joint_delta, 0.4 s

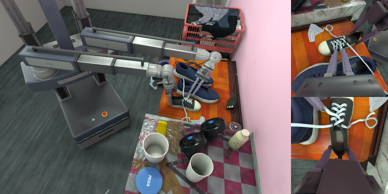R joints -49 176 155 -1 -78 5, 569 414 33, 15 15 -98, 69 -72 0, 49. L joints 43 166 163 35 -108 84, 613 527 79, 14 -61 -78, -87 -45 19, 12. Torso joints 356. Camera 1034 -57 912, -52 31 -80, 53 85 -1

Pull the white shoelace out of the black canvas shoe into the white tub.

R501500500499499501492
